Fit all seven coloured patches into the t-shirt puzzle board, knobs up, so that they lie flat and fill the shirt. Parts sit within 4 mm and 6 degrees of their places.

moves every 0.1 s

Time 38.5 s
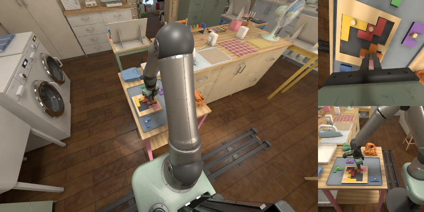C553 R486660383500600500567500574011e509536325

R500510500
R500509500
R500507500
R500506500
R501506500
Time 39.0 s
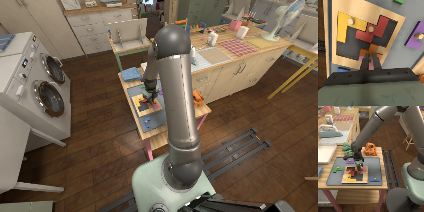C553 R486665383500600500567500574011e508538328

R501504500
hold
hold
R500501500500500500510
hold
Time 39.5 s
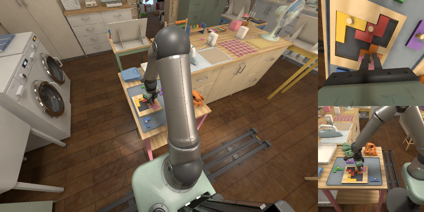C553 R486666383500600500567500574021e508538328

hold
hold
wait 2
R500489500
R500478501500501500505
R502474505
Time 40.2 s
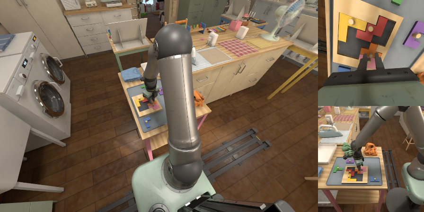C553 R486661383500600500568500573021e508536326

R505475513500503500511
R512483528500507500500
R519492542500510500500
R522499550500511500500
R523500550500511500500
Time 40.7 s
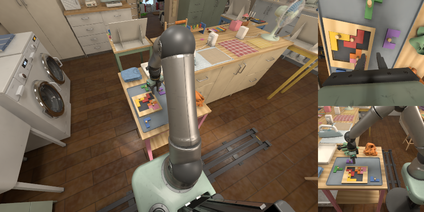C553 R493653401500600500577500563032e511540331

R519503542500509500500
R514506531500507500500
R508508517501505500500
R503509507
R501508502
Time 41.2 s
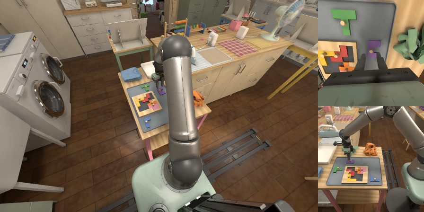C553 R500657415500600500584500554032e513549341

R500506501500500500500
R500503500
hold
hold
R500507500
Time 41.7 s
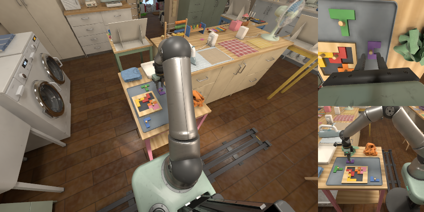C553 R500658416500600500584500554032e513549341

R500515500
R500517500
R500515500
R500511500
R500507500
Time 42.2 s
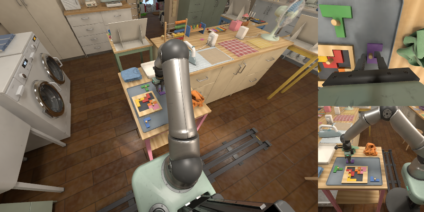C553 R500666416500600500584500554032e512553344

R500503500
hold
R500500500500500500467
hold
hold
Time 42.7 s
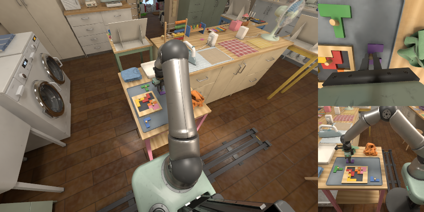C553 R500667416500600500584500554011e512553345

hold
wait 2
R500488500
R499477499500499500500
R497473495500496500500
R494475490500490500500
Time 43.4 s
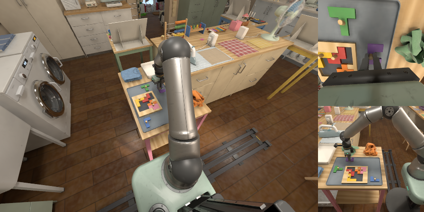C553 R500660415500600500584500555011e513549341

R487483478500478500500
R479493467500467500500
R474499460500461500500
R473500457499458500500
R472500456499456500500
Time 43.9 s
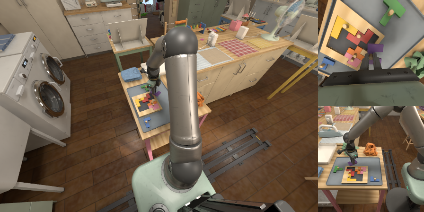C553 R488654396500600500534500594011e514539330

R472500456500456500500
R473500457500458500500
R475501460500460500500
R479502468500467500500
R485504476499476500500
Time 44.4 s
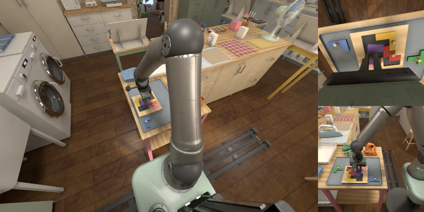C553 R474655374500600501458500591011e513533322

R491506486499486500500
R496507494500495500500
R499505498500499500500
hold
hold
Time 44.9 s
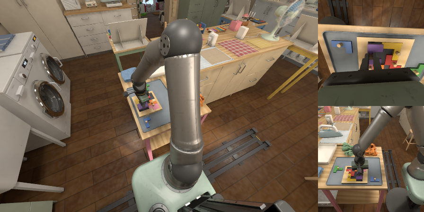C553 R472657370500600500447500585011e513533322

hold
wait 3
R500506500
R500512500
R500513500
R500510500
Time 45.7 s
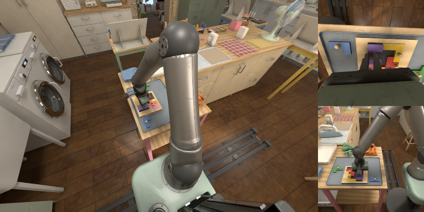C553 R472661370500600500447500585011e512535325

R500508500
R501507500
R501507500
R500506500
hold
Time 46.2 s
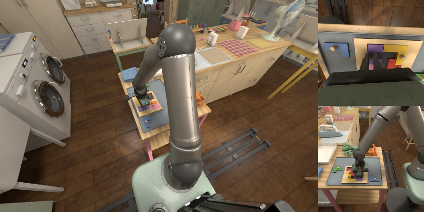C553 R472666370500600500447500585011e510537327

hold
hold
R500501500500499500510
hold
hold
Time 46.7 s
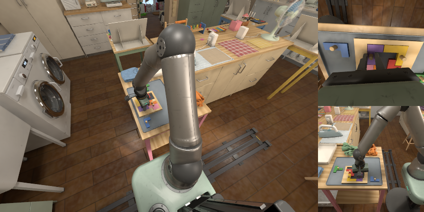C553 R472666370500600500446500584021e510537327

hold
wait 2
R500489500
R500478499500500500505
R501474496
R503476490500500500505
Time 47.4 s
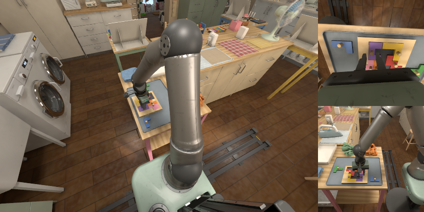C553 R472657368500600500446500584032e513533322

R505483477
R508492465
R509498459
R509500459
R508503466
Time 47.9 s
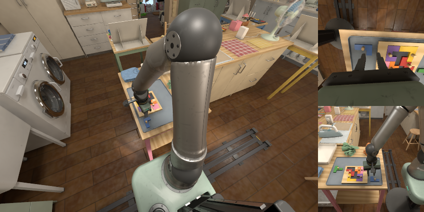C553 R477654349500600501446500584032e515525307

R506505475
R503508485
R501509493
R500508499
R501506500
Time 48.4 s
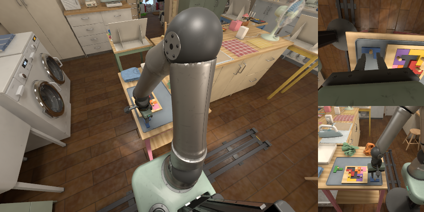C553 R479658343500600500446500584032e515525305

R500504500
hold
hold
hold
R500507500
R500514500
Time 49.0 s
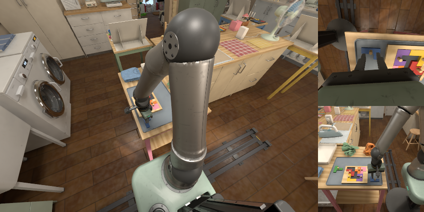C553 R478660343500600500446500584032e514526307

R500517500
R501515500
R500511500
R500506500
R500503500
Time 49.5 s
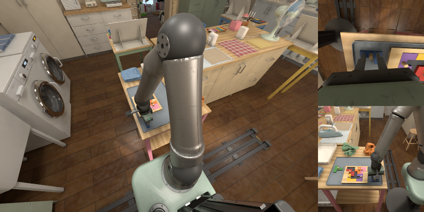C553 R479667343500600500446500584032e511529313

R500501500
hold
R500500500500500500468
hold
hold
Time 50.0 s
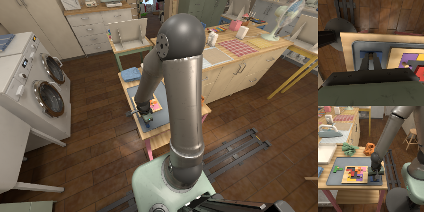C553 R479667343500600500446500584012e511529314

hold
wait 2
R500488500
R500476500500501500500
R500472502500505500500
R500476507500510500500
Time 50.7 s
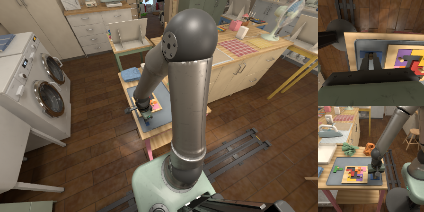C553 R479659344500600500449500586011e514525306

R502485515499522500500
R502494523499535500500
R503499529500543500500
R503500530501546500500
R503500530500547500500
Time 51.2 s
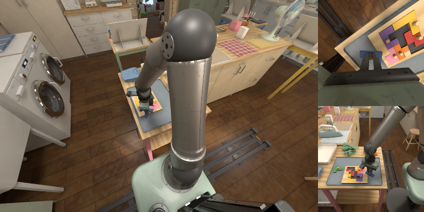C553 R480654356500600500514500599011e513526309

R503500531500547500500
R504500531500546500500
R504500530500546500500
R503500530501547500500
R503500530501547500500
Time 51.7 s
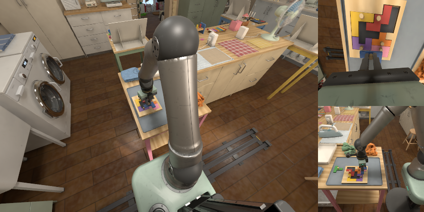C553 R481654373500600500587500550011e508531316

R503500531500547500500
R503501531500547500500
R503501531500547500500
R504500530500546500500
R504500529500545500500
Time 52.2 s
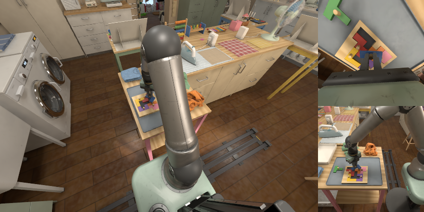C553 R483655391500600500592500462011e500537324

R503501528500543500500
R502502523501535500500
R502504516501526500500
R501506509500515500500
R500507505500506500500
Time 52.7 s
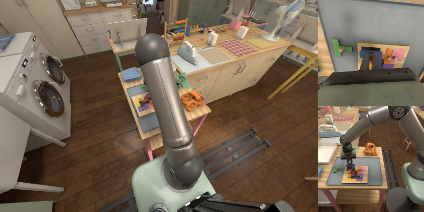C553 R484656402500600500555500417011e495544330

R501505501
hold
R500500500500500500500
hold
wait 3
R500506500
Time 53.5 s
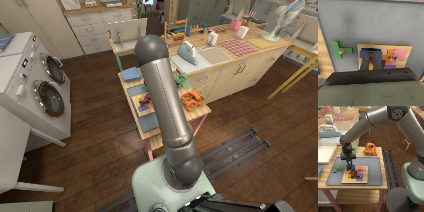C553 R484658402500600500554500416011e494544330

R500511500
R500512500
R500511499
R500509500
R500507500
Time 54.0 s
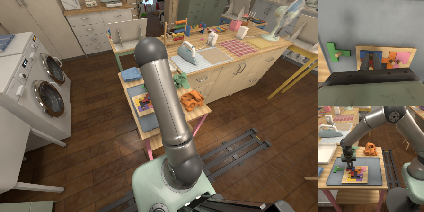C553 R484663402500600500554500416011e493547333

R500507500
R500509500
hold
hold
R500501500
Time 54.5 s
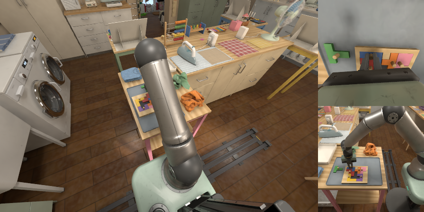C553 R484666402500600500554500416011e493548334

hold
R500500500500500500510
hold
hold
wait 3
R500490500
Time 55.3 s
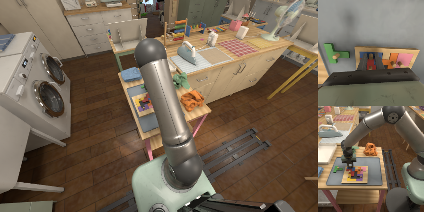C553 R484666402500600500554500416021e493548334

R500479500500500500505
R498474504500499500500
R495475510500496500505
R490483521499490500500
R485492531500485500500
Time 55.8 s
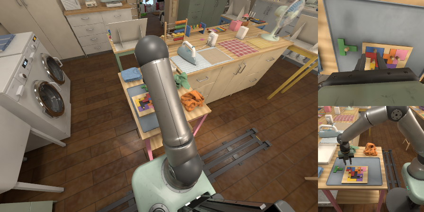C553 R482654405500600500558500419031e494546332

R481499537500483500500
R481501537500483500500
R485504531500486500500
R488505523501489500500
R493507513501494500500
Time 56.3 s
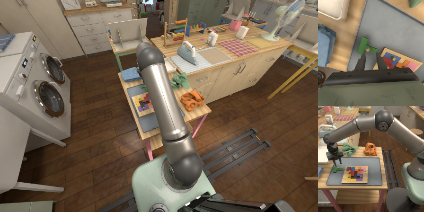C553 R472655424500600500581500441031e492560344

R497510506500497500500
R499508502
R500506500
R500503500
hold
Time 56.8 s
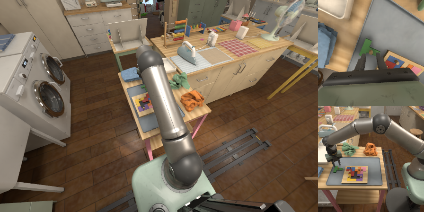C553 R471658426500600500582500443031e491563346

R500500500
hold
R500501500
R500507500
R500514500
R500517500
R500515500
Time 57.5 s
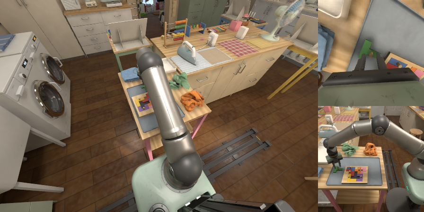C553 R471663426500600500582500443031e491565347

R500511500
R500507500
hold
hold
R500500500500500500468
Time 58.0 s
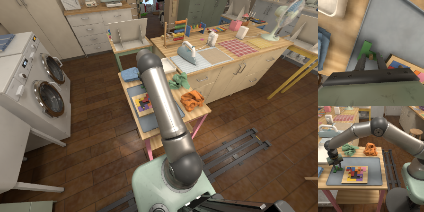C553 R471667426500600500582500443031e491567348

hold
hold
hold
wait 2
R500488500
R500477499
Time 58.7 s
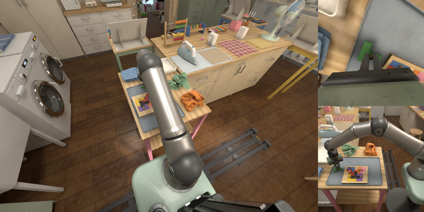C553 R472665426500600500582500443011e491566347

R500472496500496500500
R500475491500490500500
R500484480500479500500
R500494469500467500500
R500498462500460500500
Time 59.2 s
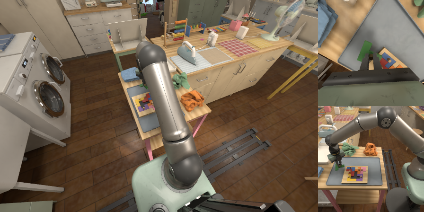C553 R472655417500600500596500472011e494554340

R500499459500457500500
R501500459500456500500
R501500459499456499500
R500500460499458499500
R500500462499460500500
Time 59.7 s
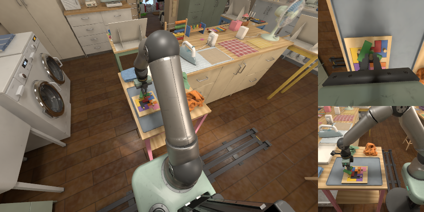C553 R472655394500600500585500553011e502541329

R501502469500467500500
R500504477500476500500
R500506487499486500500
R500507495499494500500
hold
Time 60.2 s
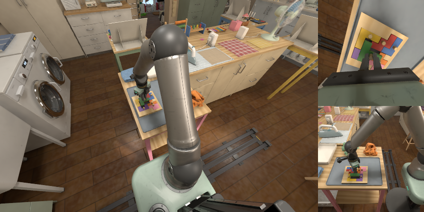C553 R472657383500600500557500582011e505537326

hold
R500500499
hold
R500500500
hold
hold
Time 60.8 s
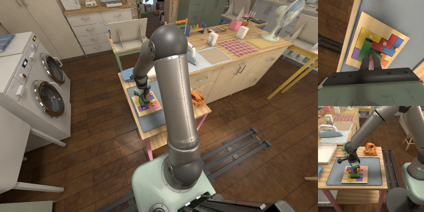C553 R472657383500600500557500582011e505537326

R500506501501500500500
R500512501
R500512500
R500510500
R500508500
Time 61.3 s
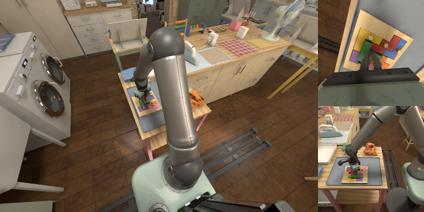C553 R472662383500600500557500582011e504539328

R500508500
R500507500
R500506500
hold
hold
hold
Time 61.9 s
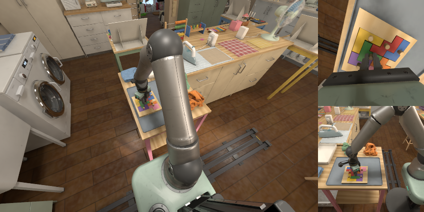C553 R472666383500600500557500582011e503541330

R500500501500500500510
hold
hold
hold
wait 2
R500490500
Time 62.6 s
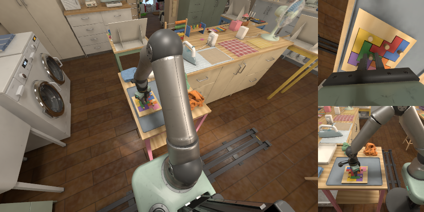C553 R472665384500600500557500582021e503541330

R501479500500500500514
R502473499
R503474498500500500515
R506474497
R510473497
